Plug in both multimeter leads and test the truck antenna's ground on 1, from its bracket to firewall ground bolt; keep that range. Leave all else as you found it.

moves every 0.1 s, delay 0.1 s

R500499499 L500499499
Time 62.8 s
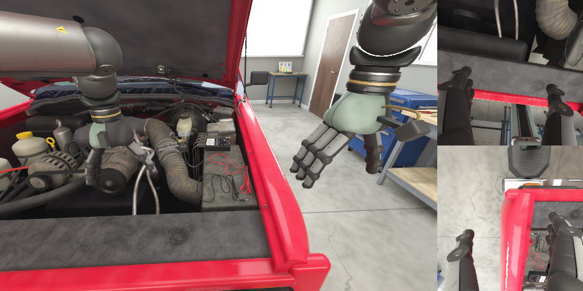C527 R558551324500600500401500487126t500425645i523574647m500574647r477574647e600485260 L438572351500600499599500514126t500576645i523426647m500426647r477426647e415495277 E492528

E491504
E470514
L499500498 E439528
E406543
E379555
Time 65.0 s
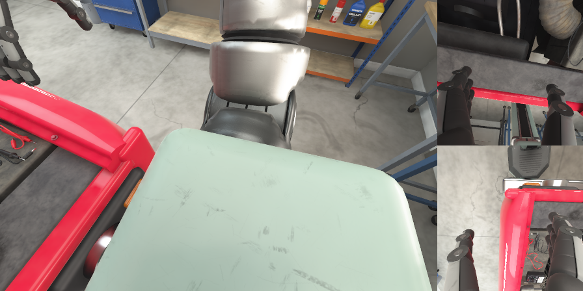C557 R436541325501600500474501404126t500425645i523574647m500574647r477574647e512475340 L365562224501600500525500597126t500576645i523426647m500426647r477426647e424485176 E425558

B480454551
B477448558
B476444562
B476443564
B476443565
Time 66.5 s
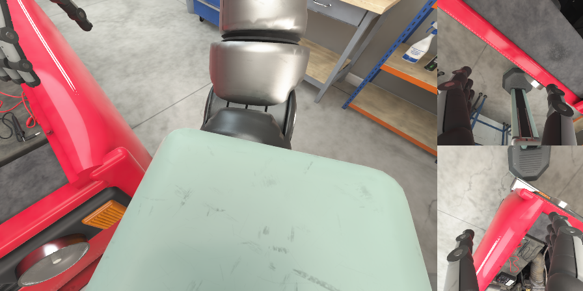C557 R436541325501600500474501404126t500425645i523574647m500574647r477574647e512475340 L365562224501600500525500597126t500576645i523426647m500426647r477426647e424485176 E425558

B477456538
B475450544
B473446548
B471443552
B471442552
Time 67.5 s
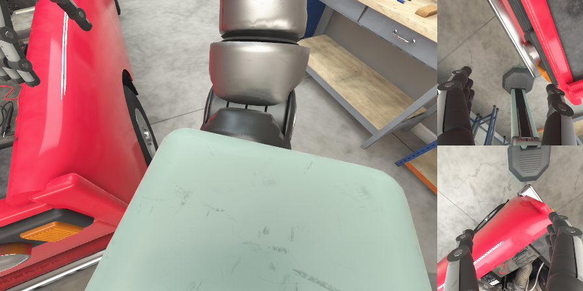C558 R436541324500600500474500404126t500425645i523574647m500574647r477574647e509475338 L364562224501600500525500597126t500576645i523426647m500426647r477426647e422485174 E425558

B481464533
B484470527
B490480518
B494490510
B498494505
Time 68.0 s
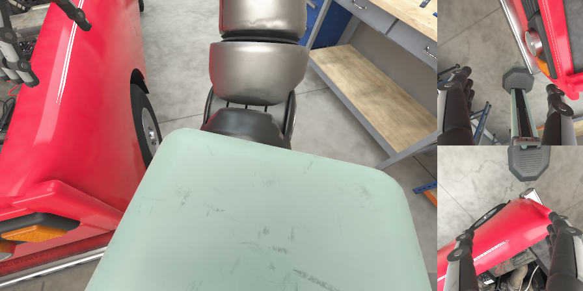C558 R435541324500600500474500404126t500425645i523574647m500574647r477574647e509475337 L364562223500600499525500597126t500576645i523426647m500426647r477426647e422485174 E425558

B500488510
L501499499 B500476520
B499463531
B499452539
B499446544
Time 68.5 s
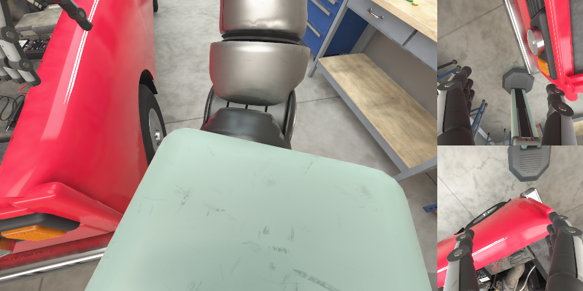C557 R436541325501600500474500404126t500425645i523574647m500574647r477574647e511476340 L364562225501600500525500597126t500576645i523426647m500426647r477426647e423485176 E425558

B499440549
B500440550
B501442549
B500447545
B499454538
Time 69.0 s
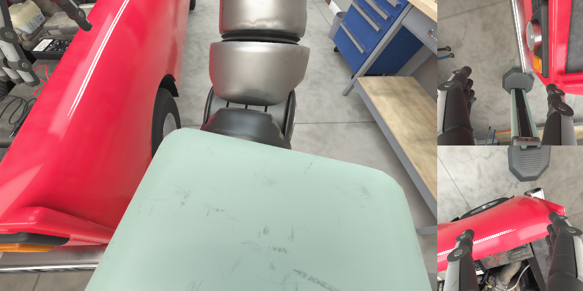C558 R436541324500600500474500404126t500425645i523574647m500574647r477574647e511475335 L364562224501600499525500597126t500576645i523426647m500426647r477426647e420485173 E425558

B499464530
B500476521
B500488510
B501493504
B505486505
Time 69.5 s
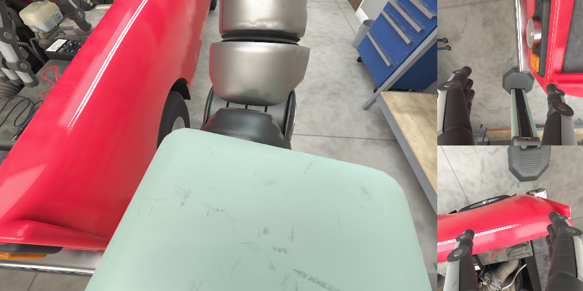C558 R436541324500600500474500404126t500425645i523574647m500574647r477574647e510475337 L364562223501600499525500597126t500576645i523426647m500426647r477426647e422485173 E425558

B509472510
B513458515
B516450517
B518444519
B519442520
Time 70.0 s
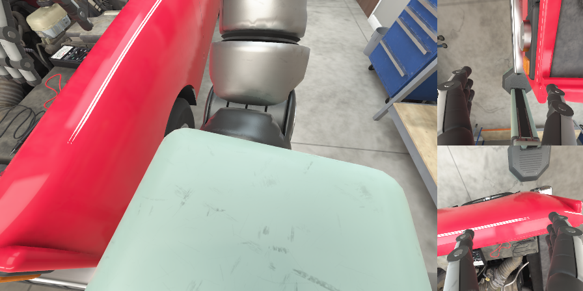C558 R436541325500600500474500404126t500425645i523574647m500574647r477574647e511476335 L364562225501600500526500597126t500576645i523426647m500426647r477426647e422485173 E425558

B517446520
B516451518
B512461514
B509471510
B505485506
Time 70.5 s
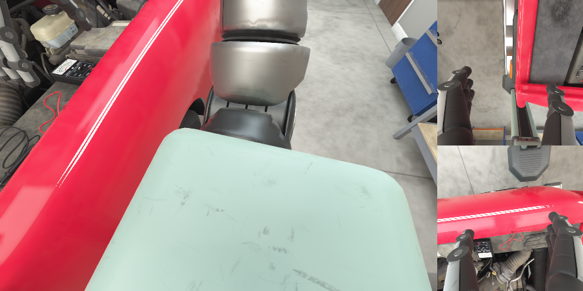C558 R436541324501600500474500404126t500425645i523574647m500574647r477574647e511475337 L364562223501600499525501597126t500576645i523426647m500426647r477426647e423485173 E425558

hold
hold
hold
hold
hold
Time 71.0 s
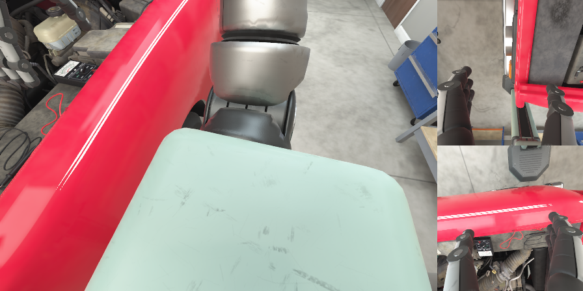C557 R436541325500600500474500404126t500425645i523574647m500574647r477574647e510475339 L364562224501600500525500597126t500576645i523426647m500426647r477426647e423485176 E425558

hold
hold
hold
hold
R501498498 L501498498
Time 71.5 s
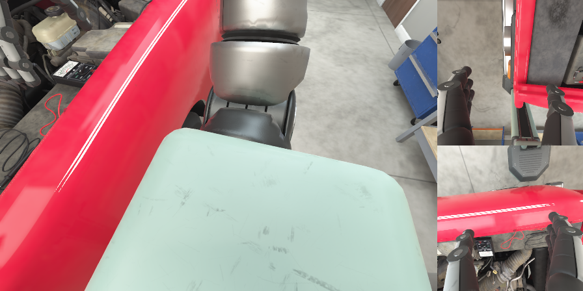C558 R436541324500600500474500404126t500425645i523574647m500574647r477574647e510475338 L364562224501600500525500597126t500576645i523426647m500426647r477426647e423485175 E425558

R501495500e497495500 L501495500e499497502
R501490500e497490500 L501490500e498491502
R501485499e498485500 L501485500e498486502
R502481499e498481500 L502481499e499483502
R502476499e498478498 L502477499e500479503
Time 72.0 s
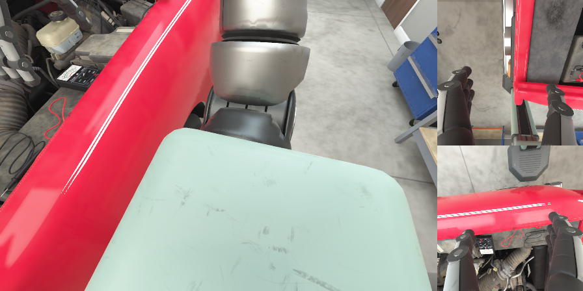C558 R436541325500600500474500404126t500425645i523574647m500574647r477574647e511475338 L364561224501600500525500597126t500576645i523426647m500426647r477426647e423485175 E425558

R501473499e497476495 L501473499e501478505
R501476499e497478497 L501475499e500479504
R501478499e497479498 L501477499e499480503
R501480499e497480500 L501481499e498482502
R501479499e497480500 L501480499e499481502
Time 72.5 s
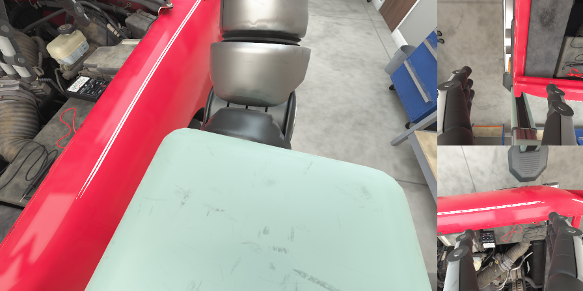C558 R436539325500600500474500404126t500425645i523574647m500574647r477574647e511475337 L364560224501600500525500597126t500576645i523426647m500426647r477426647e423485176 E425558

R501481499e497481501 L501481498e499481502
R501480499e498480499 L501479499e499481502
R501480499e498480499 L501480499e498481502
R501479499e497480499 L501479499e499481502
R501480499e497480500 L501480499e498481502
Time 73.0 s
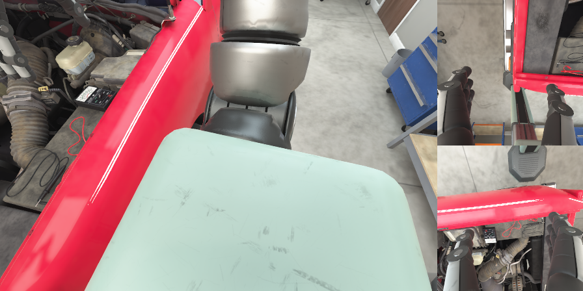C558 R436540325500600500474500404126t500425645i523574647m500574647r477574647e511475337 L364560224501600500525500597126t500576645i523426647m500426647r477426647e423485176 E425558

R501478499e497479500 L501479499e499480502
R502478499e498479500 L502479499e499481502
R502479499e498479499 L502478499e499481502
R501478499e497479499 L501478499e499480503
R501480499e497480500 L501480499e499481503
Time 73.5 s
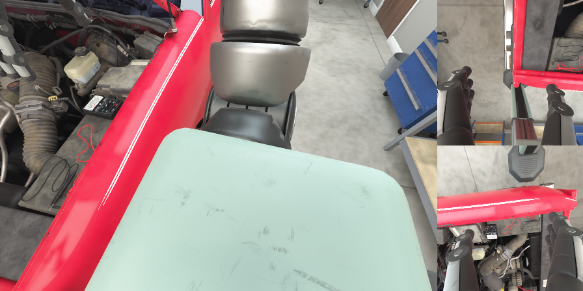C558 R436539325501600500474500404126t500425645i523574647m500574647r477574647e511476337 L364560224501600500525500597126t500576645i523426647m500426647r477426647e424486175 E425558

R501481499e497480501 L501481499e498482502
R501480499e497480501 L501480499e498481501
R501479499e497480500 L502480499e498481502
R502479499e498480499 L502479499e499481502
R502479499e498480499 L501479499e499481503
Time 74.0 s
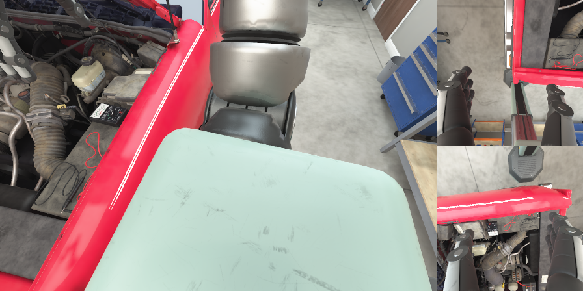C558 R436540325500600500474500404126t500425645i523574647m500574647r477574647e511475337 L364560224501600500525500597126t500576645i523426647m500426647r477426647e424485175 E425558

R502483498e497481502 L501482499e498482502
R501487498e497484505 L502488499e496485500
R501492499e497490503 L501492499e497491500
L501497499
hold
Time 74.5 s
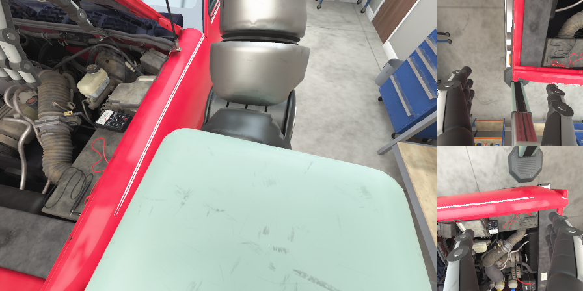C558 R436542324501600500474500404126t500425645i523574647m500574647r477574647e511476339 L364562224501600500525500597126t500576645i523426647m500426647r477426647e423485175 E425558

R501498499
hold
hold
E504499
E522495
E553489
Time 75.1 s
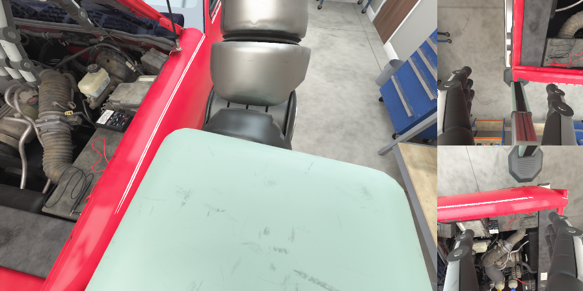C557 R437541325500600500473500404126t500425645i523574647m500574647r477574647e512476338 L364562225501600500526500596126t500576645i523426647m500426647r477426647e422485175 E426558

E587483
E615477
E629474
E627475
E609478
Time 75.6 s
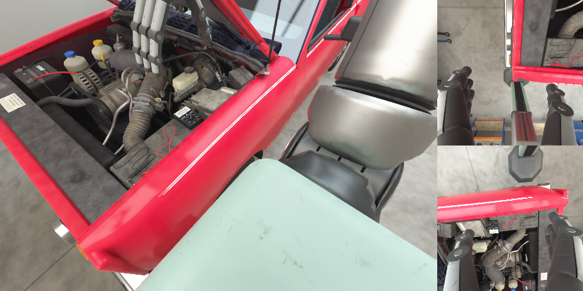C551 R498543344500600500424500435126t500425645i523574647m500574647r477574647e568477313 L382564301500600499576500565126t500576645i523426647m500426647r477426647e403487227 E459551

E578484
hold
hold
hold
hold
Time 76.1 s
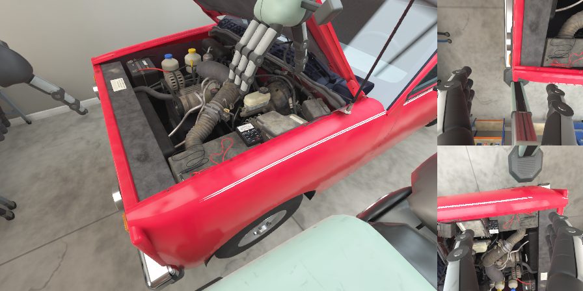C548 R528544340500600500409500458126t500425645i523574647m500574647r477574647e586478292 L404565330500600499590500543126t500576645i523426647m500426647r477426647e405488253 E475548

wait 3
Ri500502499r500502499
Ri500509496r500509496
Ri500514493r500514493
Ri500522487r500522487
hold
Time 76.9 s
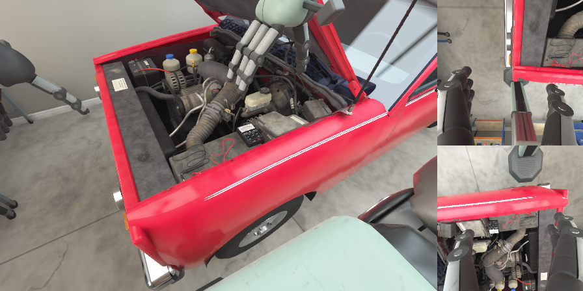C548 R528544340500600500409500458126t500425645i523587640m500574647r477587640e587478291 L405565330500600499590500543126t500576645i523426647m500426647r477426647e405488253 E475548

Ri500513491r500513491
Ri500508493r500508493
hold
hold
R500510499t500503500i500502499m500497500r500502499e503502503 L501507499504501501500
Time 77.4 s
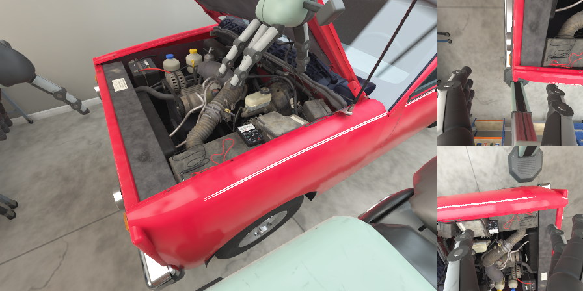C548 R528544340500600500409500458126t500424645i523601630m500574647r477601630e587478291 L405565330500600499590500543126t500576645i523426647m500426647r477426647e405488253 E475548

R500522499500499501500t500507500m500494500e508505505 L502516499508502503500
R500532498t500509500m500491500e512511511 L502523499511503504500
R500538498500498501500t500510500m500490500 L503527500514504504500
R500544499499498502500t500510500m500490500 L504532501517505505500
R500549499499498502500t500508500m500489500 L505536502518505505500
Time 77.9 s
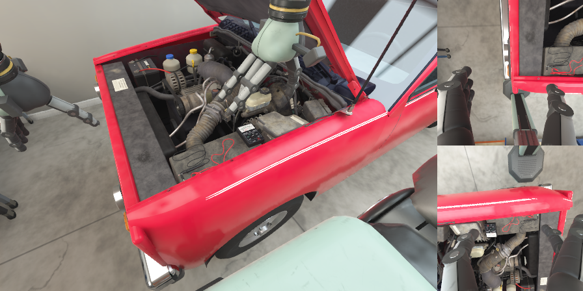C548 R528563340498600499410498456107t500436646i523603629m500561647r477603629e594485298 L406578331493597522593499536126t500576645i523426647m500426647r477426647e390494244 E475548

R500551499500498502500t500506499m500489499e512526528 L505538502519505505500e469527489
R499552500500498502500t500506499m500489499e509527529 L505538501520506506500e470531492
R493548501500498502500t500506499m500490499e499520526 L505537501519505506500e474532496
R487546501500498501500t500507500m500489495e489514526 L504538501519505506500e475538500
R481539502t500508500m500489491 L503534501517505505500e479537501
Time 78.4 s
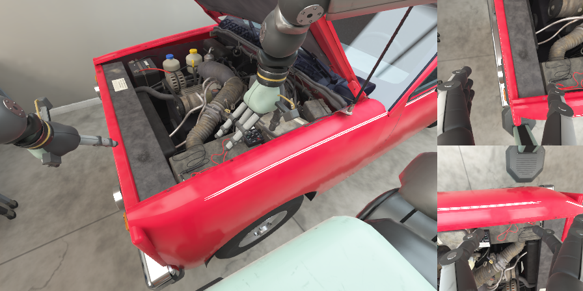C548 R525590340496600497412495453081t500445645i523603629m500544645r477603629e595497312 L409599333487583554597498526126t500576645i523426647m500426647r477426647e375510241 E475548

R477533502t500509500m500489487 L502531501515504504500e480538500
R478526502t500509497m500490489 L501525501513503504500e482539499
R480522502t500509493m500490493e480510521 L502521500512503504500
R484518501500500501500t500509491m500490497e485516521 L503518499510503503500
R489513501t500509488m500490499e491516517 L502513500507502502500e490526494
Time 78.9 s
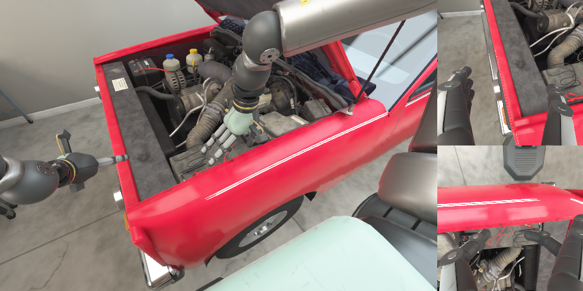C548 R514605342496600497412495452051t500459640i523603629m500527631r477603629e584502324 L411613335486567573598500519126t500576645i523426647m500426647r477426647e368528240 E475548

R495507500t500510489m500495500e495510510 L502507499504501501500
Rt500510493m500495500
Rt500508497m500495500
Rt500507500
Rt500506500 L500499499
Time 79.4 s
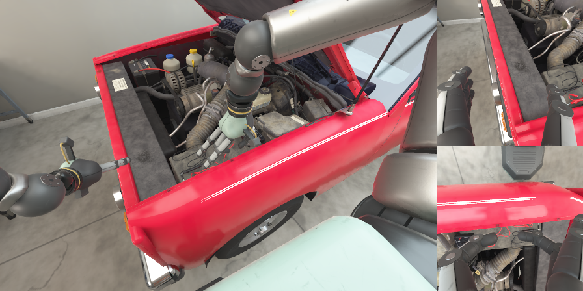C548 R512607342495600497412495452028t500472629i523603629m500518631r477603629e583504326 L411615335486564575598500518126t500576645i523426647m500426647r477426647e365533238 E475548

Rt500506500
hold
R501499499t500504500
Rt500504500
Rt500501499m500497499
Rt500505497i500497502m500490495r500497502
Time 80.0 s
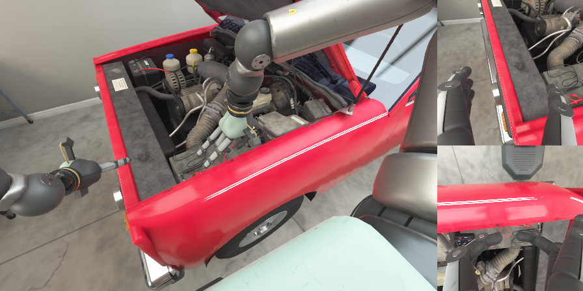C548 R512607342496600497412495452020t500479629i523603629m500517631r477603629e583504326 L411615335486565575598500518126t500576645i523426647m500426647r477426647e365533238 E475548

Rt500502500i500499500m500501500r500499500
Ri500501499r500501499
R501498500
R503497501501501500500m500502501
R506497502501502500500
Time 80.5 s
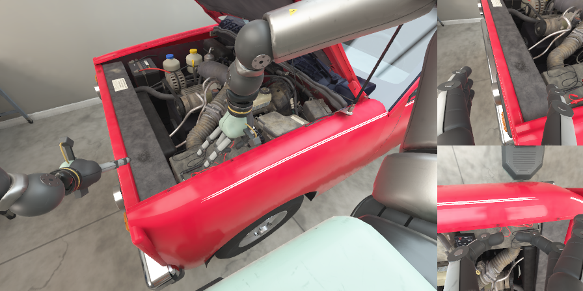C548 R513607343495600498412495452018t500481629i523603629m500517630r477603629e583504326 L411615335486565575598500518126t500576645i523426647m500426647r477426647e365533238 E475548

R509497504501503500500
R511495506501504501500e507497495
R513494507502504501500e508496493
R515494508502505500500e509497492
R516493508502506500500e511498492
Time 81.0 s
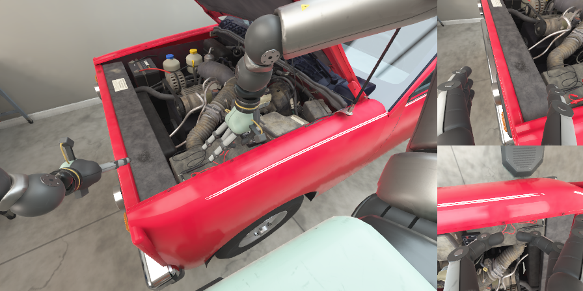C548 R518605346495600500409495458018t500481629i523603629m500517630r477603629e588503322 L411615335486565575598500518126t500576645i523426647m500426647r477426647e365533238 E475548

R518492509502507501500e513498490
R520492510502507502500e515498489
R522492509502507502500e516500488
R523492508502508502500e517500487
R524493508502509502500e518502486
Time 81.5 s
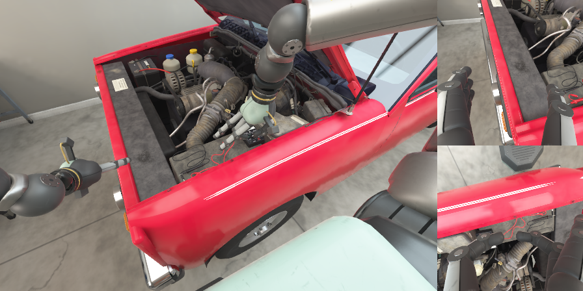C548 R528601352492600504405494471018t500481629i523603629m500517630r477603629e599503315 L411615335486565575598500518126t500576645i523426647m500426647r477426647e365533238 E475548

R524493507502509502500e518503486
R524494506501509503500e519505485
R523495505501509504500e521507485
R523497503500509505500e521509485
R522498501500509505500e521511485
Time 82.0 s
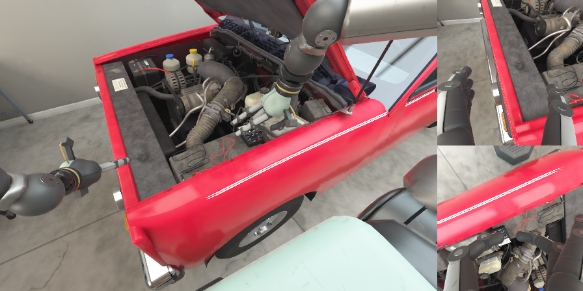C548 R540598356488599508402489485018t500481629i523603629m500517630r477603629e608505308 L411615335487565575598500518126t500576645i523426647m500426647r477426647e365533238 E475548

R520500500499509506500e521514485
R518502498499509506500e520516486
R514503497499508506500e519518488
R511505496498506507500e517521490
R507507495497505508500e516523491
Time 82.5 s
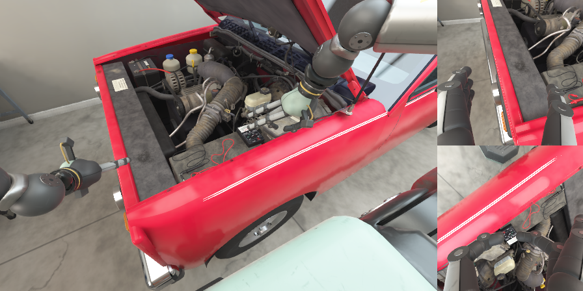C548 R550600356476597509403476503018t500481629i523603629m500517630r477603629e623517298 L410615335486565575598500518126t500576645i523426647m500426647r477426647e365533238 E475548

R503509494497505509500
R498510493497504509500
R493510492497503508500e510528499
R489510492496502508500e508533504
R485511492496500509500e506532505
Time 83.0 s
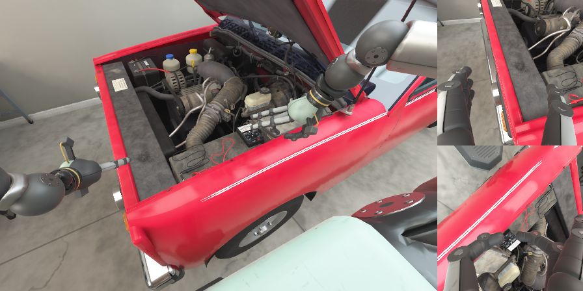C548 R549605353461592506409460512018t500481629i523603629m500517630r477603629e629532295 L410615335486565575598500518126t500576645i523426647m500426647r477426647e365533238 E475548

R481511491496498509500e502531508
R477509490496497508500e501531511
R474507490497496507500e496531515
R470507489497495507500e494530518
R469505488497494506500
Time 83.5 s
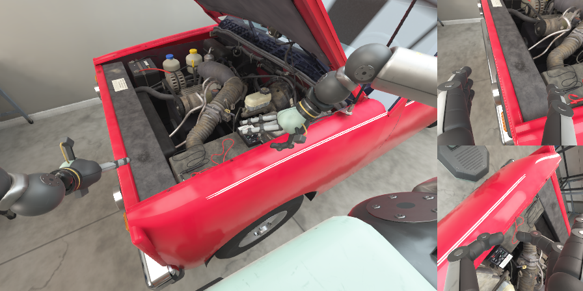C548 R536610349447585497416447511018t500481629i523603629m500517630r477603629e629548301 L410615335486565575598500518126t500576645i523426647m500426647r477426647e365533238 E475548

R468503488497493505500
R467502487498492504500e486519523 Le500500500
R468501487499491503500e485513525
R469499487499491502500e482509525
R471499486500491501500e482505525
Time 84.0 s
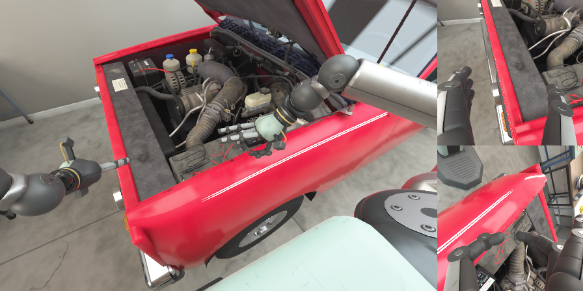C548 R519612342442580485419441502018t500481629i523603629m500517630r477603629e622556313 L410615335486565575598500518126t500576645i523426647m500426647r477426647e365533238 E475548

R473499486501490500500e480502525
R476499487501490498500e478498524
R479499487501490497500e477494524
R482498489502491497500e479491521
R485498490503491496500e479487520
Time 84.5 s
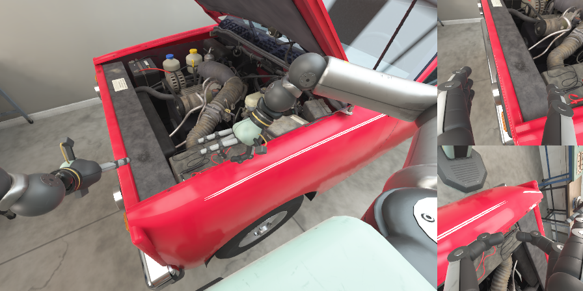C548 R506612336448582475419444486018t500481629i523603629m500517630r477603629e611554325 L411615335486565575598500518126t500576645i523426647m500426647r477426647e365533238 E475548

R488498491504491495500e478483518
R491498493505492494500e478479516
R494499495505493494500e479480513
R497499496505494493500e482480512
R500499498505494493500e481477509
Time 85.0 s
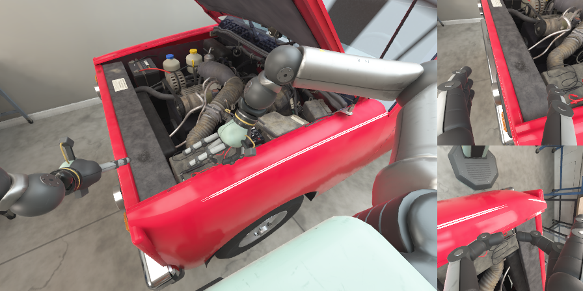C548 R501612333461588475417454469018t500481629i523603629m500517630r477603629e601544333 L411615335486565575598500518126t500576645i523426647m500426647r477426647e365533238 E475548

R501498500505495493500e482475507
R503498502505496493500e483476505
R505498503506496493500e484478504
R507497504506497493500e485478502
R508497505505498493500e486479501
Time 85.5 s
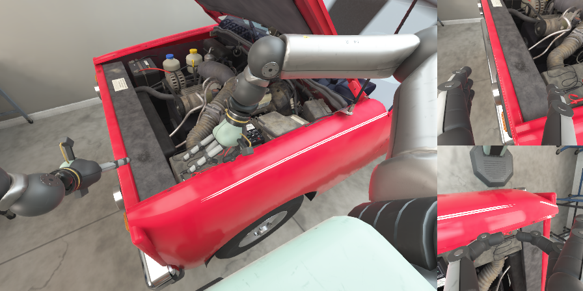C548 R502612334474595481415468459018t500481629i523603629m500517630r477603629e594533335 L411615335486565575598500518126t500576645i523426647m500426647r477426647e365533238 E475548

R508496506505498493500e487479500
R508496506505498494500e488479498
R509496506505499494500e490482498
R509495506505500495500e491483497
R508495506504500495500e492485498
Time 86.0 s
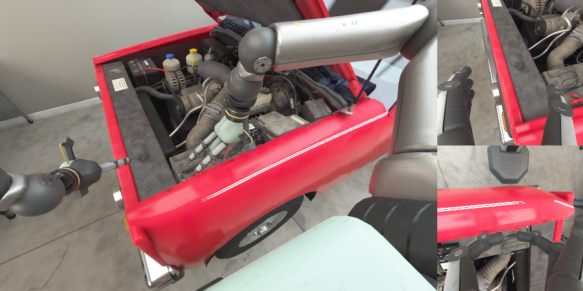C548 R508610338487599490413484453018t500481629i523603629m500517630r477603629e588520333 L411615335486565575598500518126t500576645i523426647m500426647r477426647e365533238 E475548

R508496505504500496500e492486497
R507496504503500496500e493489498
R506496504503500497500e494490498
R505497503502500498500e495492498
R504498502502500498500e496494499
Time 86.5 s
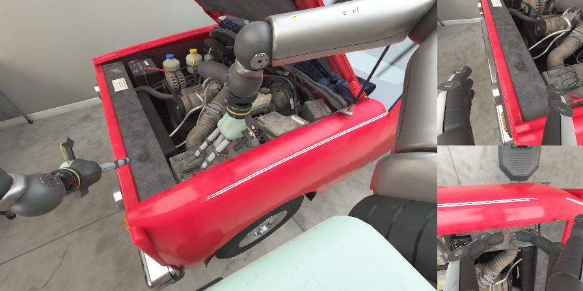C548 R511608342494600496412493452018t500481629i523603629m500517630r477603629e586515331 L411615335486565575598500518126t500576645i523426647m500426647r477426647e365533238 E475548

R503498501e496497500
hold
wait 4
R500499498
hold
R501499498
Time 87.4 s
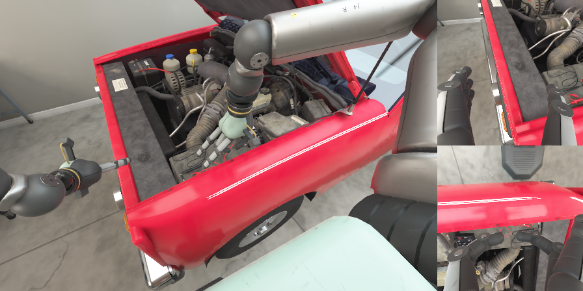C548 R512608342495600497412495452018t500481629i523603629m500517630r477603629e586514331 L411615335486565575598500518126t500576645i523426647m500426647r477426647e365533238 E475548

hold
hold
R492503501
R484508504
R477511507
R472513508
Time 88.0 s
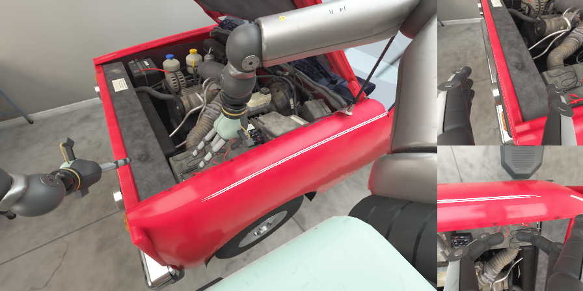C548 R508610344495600497412495452018t500481629i523603629m500517630r477603629e582514333 L410615335486565575598500518126t500576645i523426647m500426647r477426647e365533238 E475548

R468514509
R464516510
R463517511e457506510
R462518511
R463518511
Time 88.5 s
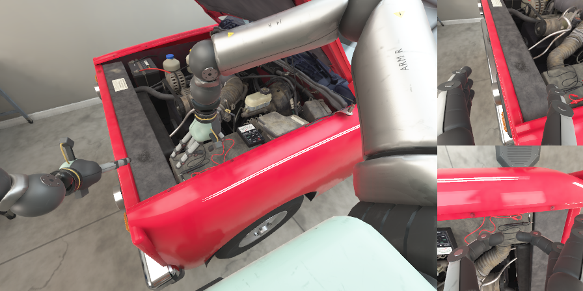C548 R487620351496600497412495452018t500481629i523603629m500517630r477603629e557517340 L411615335486565575598500518126t500576645i523426647m500426647r477426647e366533238 E475548

R464519510
R469522507
R473525504
R480527501
R485528498
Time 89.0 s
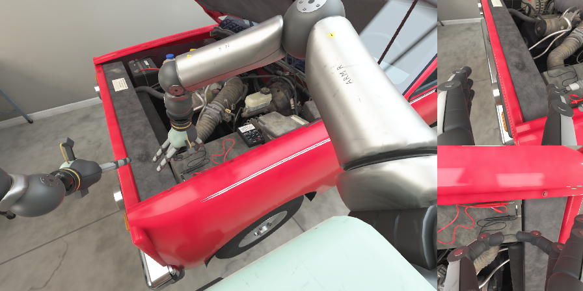C548 R471632354496600497412495452018t500481629i523603629m500517630r477603629e542525342 L411615335486565575598500518126t500576645i523426647m500426647r477426647e366533238 E475548

R489525497e481517501
R492523496e484514500
R494519496
R496514497
R499508499
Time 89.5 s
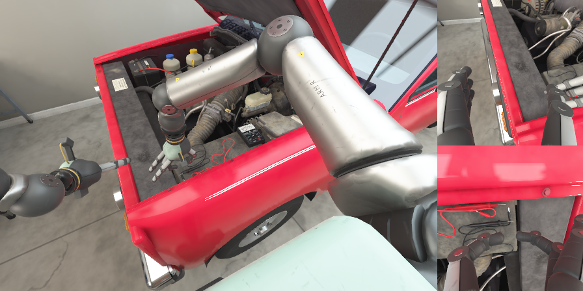C548 R465645353496600497412495452018t500481629i523603629m500517630r477603629e533533343 L411615335487565575598500518126t500576645i523426647m500426647r477426647e366533238 E475548

hold
R501499499
hold
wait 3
R502499500
hold
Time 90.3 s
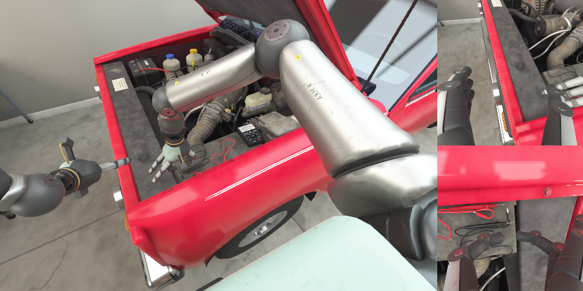C548 R465646353495600498412495452018t500481629i523603629m500517630r477603629e532535343 L411615335487565575598500518126t500576645i523426647m500426647r477426647e366533238 E475548

hold
hold
R502505498500502500500
R502512497500504501500
R502517496500506501500
R502518496500506501500
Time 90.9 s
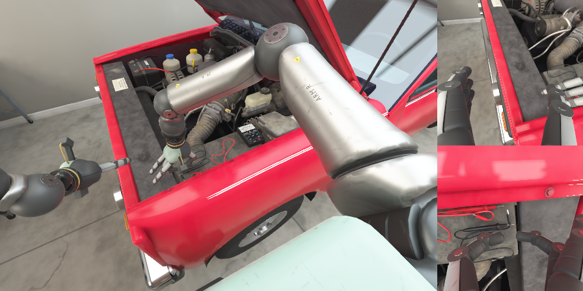C548 R465650353495600498410494456018t500481629i523603629m500517630r477603629e532538344 L411615335487565575598500518126t500576645i523426647m500426647r477426647e366533238 E475548

R501518497500505501500
R501515498
R501512498
R501509499
R502505499
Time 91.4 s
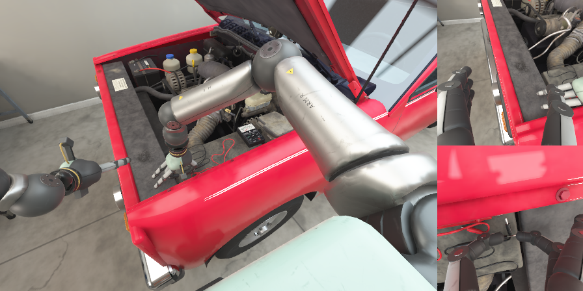C548 R465658352494600498408493461018t500481629i523603629m500517630r477603629e532543344 L411615335486565575598500518126t500576645i523426647m500426647r477426647e366533238 E475548

hold
hold
hold
R501500500499500500500
R500502500
R500504499
